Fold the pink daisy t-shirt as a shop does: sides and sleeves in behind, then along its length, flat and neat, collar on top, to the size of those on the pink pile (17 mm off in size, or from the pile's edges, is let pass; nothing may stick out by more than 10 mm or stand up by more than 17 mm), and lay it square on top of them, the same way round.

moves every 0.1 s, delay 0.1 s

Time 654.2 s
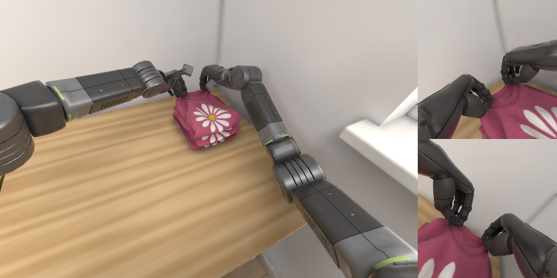C547 R498594406470588536453454575000t515547622i521554625m503554625r487549622l472551609e554590304 L479594394533590529511527404000t516453621i521446625m504443625r488449622l472447610e424544290

hold
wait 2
R500499499
R500499500 L499500498500499500500
L499500498500499501500
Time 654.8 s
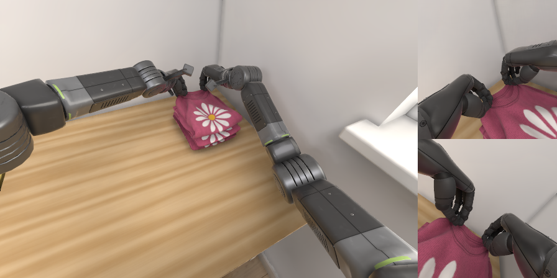C547 R498594406470588536453454575000t515547622i521554625m503554625r487549622l472551609e554590304 L479594394532590530511528404000t516453621i521446625m504443625r488449622l472447610e424543290

R499499501 L499501499501499501500
R499500501 L499500499501499501500
R499500501 L499500498501499501500
R499500501 L499500498501499501500
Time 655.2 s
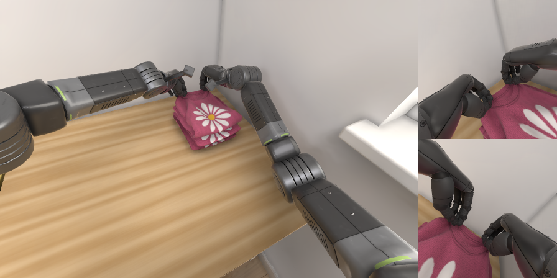C547 R498595406470588536453454575000t515547622i521554625m503554625r487549622l472551609e554589304 L479594395531590531512528405000t516453621i521446625m504443625r488449622l472447610e425543291

R499500501 L499500498501498501500
R499500501 L498501498501498502500
R499500501
R500499501 L499500499501499501500
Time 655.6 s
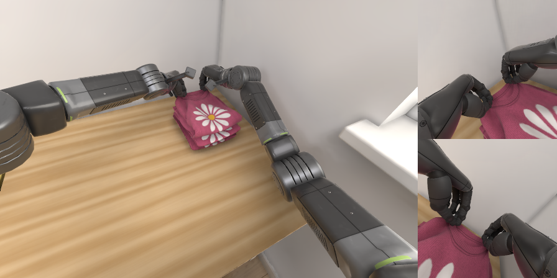C547 R498595407470588536453454575000t515547622i521554625m503554625r487549622l472551609e553589305 L478595394529590532513529405000t516453621i521446625m504443625r488449622l472447610e425543291

R500500501 L500500499500499501500
L500500498500499501500
R499499500 L499500498
hold
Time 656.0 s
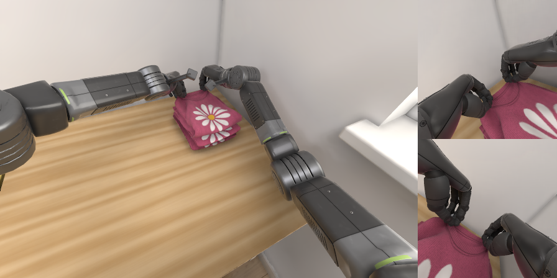C547 R498596408470588536453454575000t515547622i521554625m503554625r487549622l472551609e553588305 L478595395527591533514530406000t516453621i521446625m504443625r488449622l472447610e425543291

hold
R500499499
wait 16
R500499499
R500500499 L500500499
R500501499500501500500 L499501499500501499500
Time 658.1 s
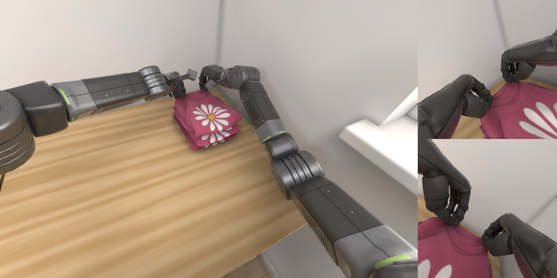C547 R498596408470588536453454575000t515547622i521554625m503554625r487549622l472551609e553588305 L478595395527591533514530406000t516453621i521446625m504443625r488449622l472447610e425543291

R500501499 L499502499
R500502499 L498501499500502499500
R499502499 L499501499499502499500
R500503499 L499501500499502499500
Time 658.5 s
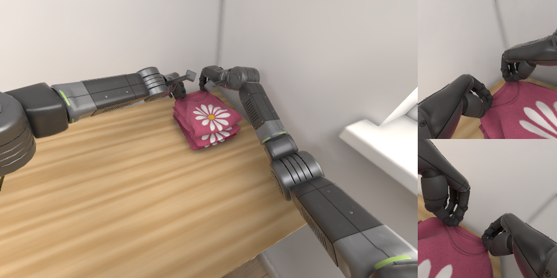C547 R498597409470588536454454576000t515547622i521554625m503554625r487549622l472551609e553588305 L478596395528590532513530405000t516453621i521446625m504443625r488449622l472447610e425544291

R500502499 L499502500499502499500
R500502499500501500500 L499502499500503499500
R500502499 L499502499499502499500
R499502499 L499502499499502499500
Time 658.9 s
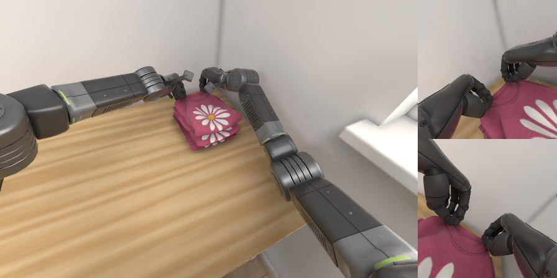C547 R498598409470588536454454576000t515547622i521554625m503554625r487549622l472551609e553588304 L478598395530590530510528405000t516453621i521446625m504443625r488449622l472447610e425545291

R500502499 L500502499499502499500
R500502499 L499502499500502499500
R500502499 L499501499500502499500
R500501499500501500500 L499501499
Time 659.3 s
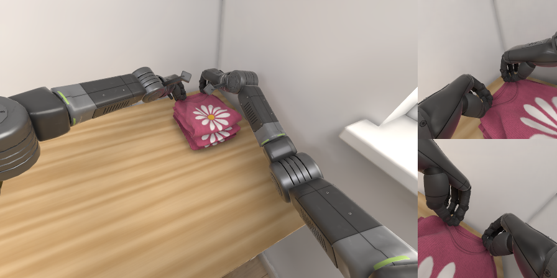C547 R498600409470588536455454576000t515547622i521554625m503554625r487549622l472551609e552589304 L478599395532590528508527404000t516453621i521446625m504443625r488449622l472447610e425546291

R500500499 L499501498499501499500
hold
R500499499
hold
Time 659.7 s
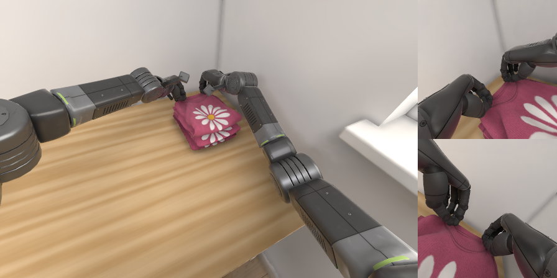C547 R498600409470588536455454577000t515547622i521554625m503554625r487549622l472551609e552589304 L477600395534590527507526404000t516453621i521446625m504443625r488449622l472447610e424547291

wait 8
R499498500t502511495i499490496l500501500 L500498499t501493497i499508497m500504498
Rt501502499i500496498m501498499r500504500l500504500 L500498500t501495498i499507497
R498497501t500493502i500501500m501502500r500507500l500506500 L500498501t500498500i500505498m500503499r500498500l500498500
R499497501t499490503i500503500m501503500r500507500l500506500 L499498501t499506502i500500499m500499500r500494500l500495500
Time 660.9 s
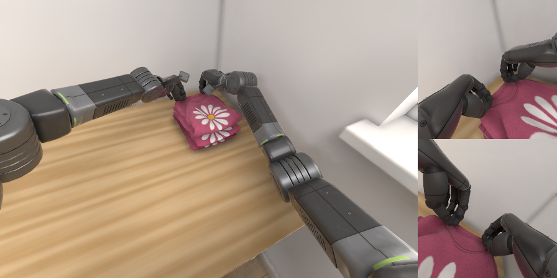C547 R497600409471588536455454577000t516546622i521555625m504554625r488551622l472553609e552589304 L477600396534590527507526404000t516454621i521445625m504444625r488449622l472447610e425547291

R499496501t499487503i500505500m500505500r500507500l500506500 L500497501t499511503i500496501m500497501r500492500l501494500
R499497500t499489502r500504500l500505500 L500497500t499511502i500496500r500493500l500495500
R498496500t500491501i500505500m500505500r500504500l500505500 L500497500t500509501i500495500m500497500r500495500l500494500
Rt500498500i500502500m500502500 L499497500t500504501i500497500
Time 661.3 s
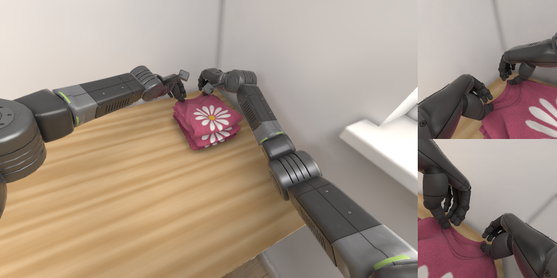C547 R497600410471588536455454577012t515533625i521560625m504559625r488559622l472560609e551588305 L477599397534590527507526404008t515464624i521442625m504441626r488441622l472441610e426548291

R499496500t500500499i500502500m500502500r500503500l500503500 L499497500t500503501i500497501m500497500r500497500l500496500
R499497500t500500499i500502500m500502500r500503500l500503500 L500497500t500503500i500497500m500497500r500497500l500496500
R499496501l500503500 L500496500
R499496500t500497500i500503500m500502500r500503500l500503500 L500496501t500501500l500499500
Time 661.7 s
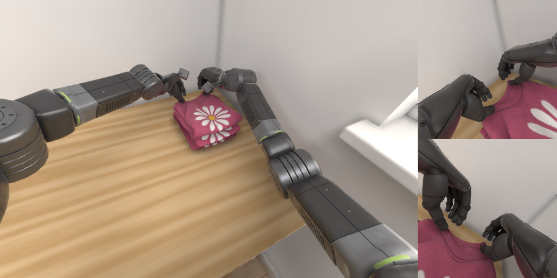C547 R497599411471588536455454577016t515531624i521562625m504563625r487563622l472565609e551587305 L477598397534590527507526404016t515469625i521438625m504438625r487437622l472435610e426548291

R499495500m500502500 L499496501t500502500i500497500m500498500r500498500l500498500
R498495500t500497500i500503500m500503500r500503500l500503500 L499496500t500503500i500497500m500497500r500497500l500497500
R498495500 L500496500i500497500m500497500r500497500
R499495500t500497500i500502500m500503500r500503500l500503500 L500495500t500502500i500498500m500497500r500497500l500498500
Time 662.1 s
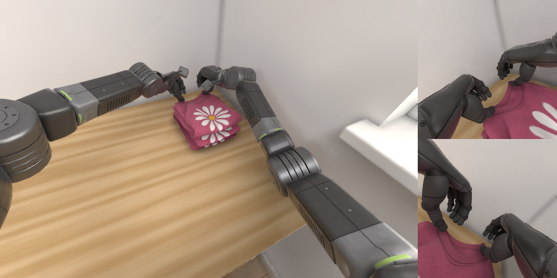C547 R496598411470588536455454577022t515528624i521565625m504565625r487566622l472568609e550586306 L477598398534590527507526404021t515472624i521435625m504435625r487435622l472432610e427548291

R500495500i500502500 L500495500t500502500i500498500l500498500
R500494500 L499495500i500498500m500498500r500498500
R499494499 L500494499
R499494499i500501500l500501500 L500494499t500501500l500499500
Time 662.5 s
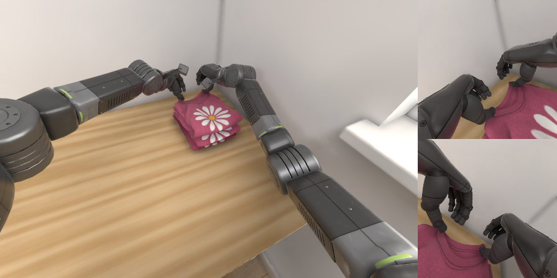C547 R496596412470588536455454577026t514526624i521568625m504568625r487568622l472570609e550584306 L477596399534590527507526404026t515473624i521432625m504432625r487432622l472430610e428548292

R500494498 L500493498
R500493498 L500494498
R501493498 L500493497501501500500
R500493498t501499500m500501500r500501500 L500493496t501501500i500499500
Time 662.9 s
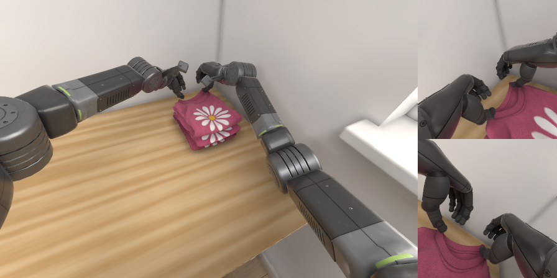C547 R496594412470588536455454577027t514526624i521568625m504568625r487568622l472571609e550584307 L477594399534590527507526404027t514474624i521432625m504432625r487431622l472430610e428548292

R501492497 L499492496501501499500
R501491496 L499492496501501499500
R501490496501500500500 L499491496501501499500e497495499
R501490496 L500490495
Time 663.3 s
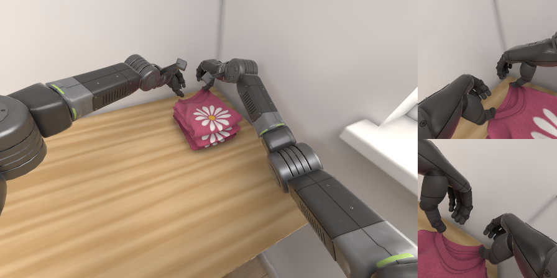C547 R496592411471588536455454577028t515525624i521568625m504569625r487569622l472571609e550583307 L477592398535590527505527404028t515475624i521431625m504432625r487431622l472430610e426546291

R501490496 L500489495501502499500
R502489496 L500490494m500499500r500499500l500499500
R501489495500499500500 L500489494501502499500
R501490495 L500489494502501500500
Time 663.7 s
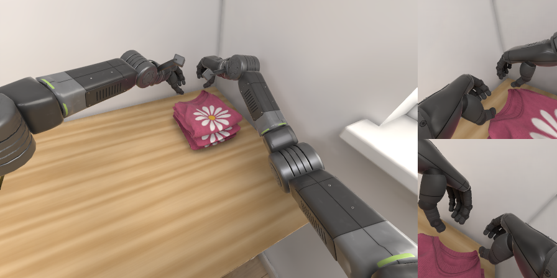C547 R497588410470588537455453576028t515525624i521568625m504569625r487569622l472571609e551583307 L477588397536589528504528404028t515475624i521431625m504431625r487431622l472429610e424544290

R501492496 L500492495
hold
hold
hold
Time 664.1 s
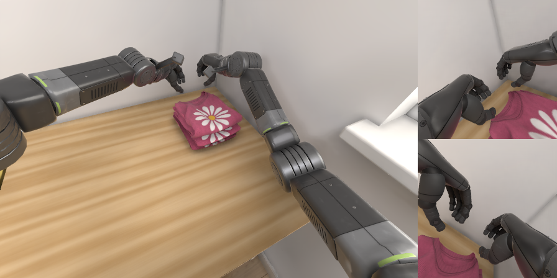C547 R497586409470588536455453576028t515525624i521568625m504569625r487569622l472571609e552583307 L477586396537589529503530405029t515475624i521431625m504431625r487430622l472429610e422542290

hold
R500499499501500500500
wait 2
Lt512495500i501490501m500496501
Lt537479494i502467498m500482504r499488502l499497500
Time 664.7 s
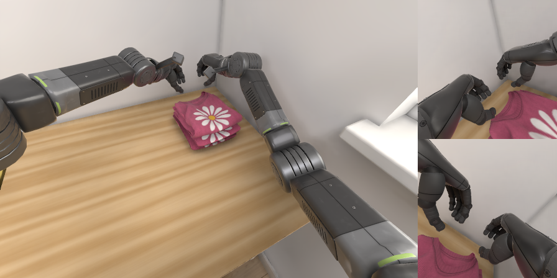C547 R497586409470588537455453576028t515525624i521568625m504569625r487569622l472571609e552583307 L477586396537589529503530405029t515475624i521431625m504431625r487430622l472429610e422542290

Lt549459479i504443485m500448499r498462499l496487499
Lt538444463i504444476m500435487r496444490l491464489
Lt505441456i503461475m501446479r497446479l490457480
Li502482485m501467478l493466479
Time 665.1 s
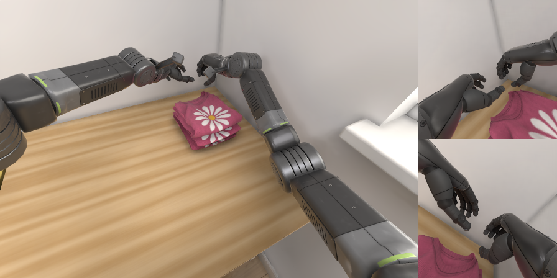C547 R497586409470588537455453576028t515525624i521568625m504569625r487569622l472571609e552583307 L477586396537589529503530405043t568437605i525376613m504381626r485393622l467412608e422542290

Lt488481485i501493493r499486489l497484487
Lt492493495i501497497m500492492r499491491l499494494
Lt496497499i500498498l499498497
R500497498 L498499495i500499499l499498497
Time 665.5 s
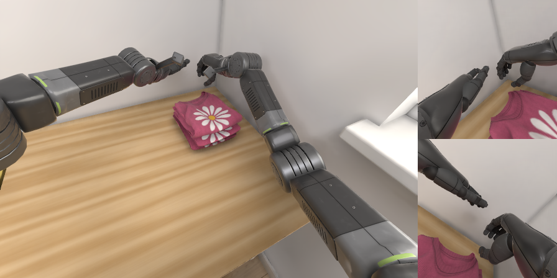C547 R497586409470588537455453576028t515525624i521568625m504569625r487569622l472571609e552583307 L477586396537589529503530405029t558397574i527358598m505348604r483359602l460378587e422542290

R500496498 L496500491500501501500l500499498
R500494498 L493501487501501502500t501501500
R500494498499501500500 L494501485501501503500t501500500
R501494498 L494502484502501503500l500498498
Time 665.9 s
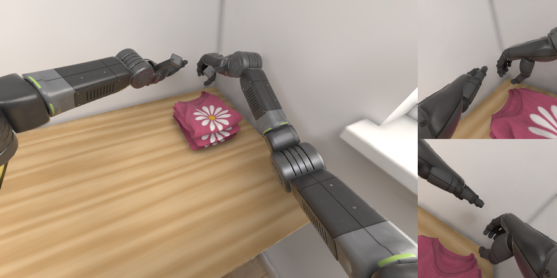C547 R497585409470588537455453576028t515525624i521568625m504569625r487569622l472571609e552583307 L476586394536589529502530405029t555396574i527357597m504347602r482355597l460379587e419541289

R501494498 L495502484502502503500t499500500e488493494
R501493498 L495503483502502503500l499498497
R501493498 L496503483502503503500
R501494498 L497505482502503503500
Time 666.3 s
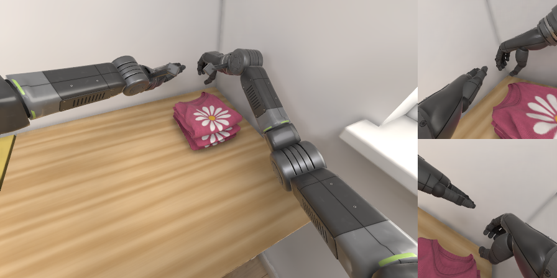C547 R498584409470588536455453576028t515525624i521568625m504569625r487569622l472571609e552582307 L473588389533590530499533405029t555396574i527357597m504347602r482355597l460377586e414538286

R501494498 L498505482503504503500
R501493498499501500500 L500504482503505503500l500498498
R502493498 L501505482503505504500
R501493498 L503506483503506504500l500498497
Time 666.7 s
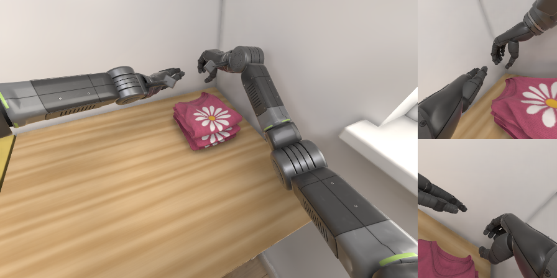C547 R498582409471588536456454577028t515525624i521568625m504569625r487569622l472571609e552581308 L472590382530590532493536407029t555396574i527357597m504347602r482355597l460378587e407539283

R501494498 L505507483504506503500
R501494498 L508507483505508503500
R501495498 L511508483505510503500
R501495498 L514509484506513504500l499498498
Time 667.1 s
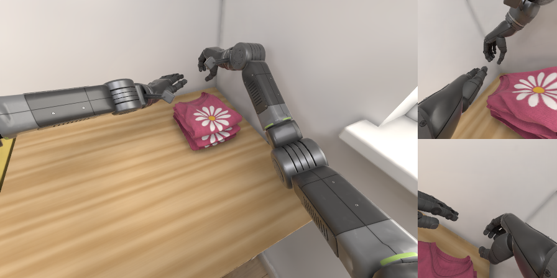C547 R498580409471589536456454577028t515525624i521568625m504569625r487569622l472571609e552581308 L474593376529589534483540410029t555396574i527357597m504347602r482355597l461378587e403543281

R501495498 L517510485506515504500
R501495498 L520510486507517503500l499498497
R501496498 L521510487507518503500
R501497499 L521510489506517503500
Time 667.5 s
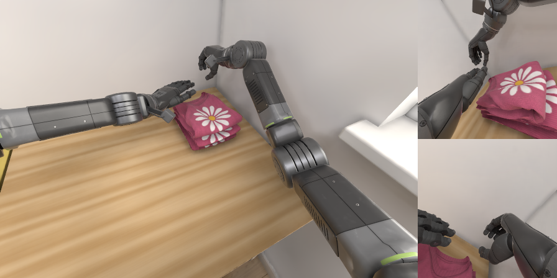C547 R499579408471589536456454577028t515525624i521568625m504569625r487569622l472571609e553580308 L480597371531588536464546419029t555396574i527357597m504347602r482355597l460377585e402546281

R500496499 L521509491505516502500l500501501
L520508493505514502500
R500497498 L517508494504512501500
R500497498 L516507495503510501500
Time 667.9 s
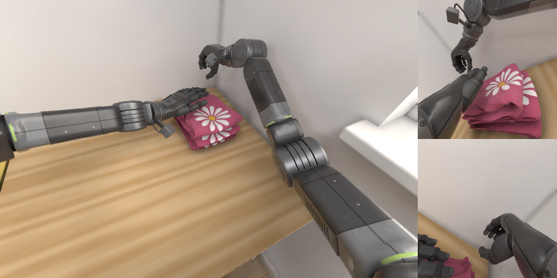C547 R499578409471589536456454577028t515525624i521568625m504569625r487569622l472571609e553580309 L488601368536586535446550432029t555396574i527357597m504347602r482355597l460377585e404547283

R501497498 L514507497502508500500
R501497498 L514505498502507500500
L512506498502506500500
R500498499 L513505498502506500500
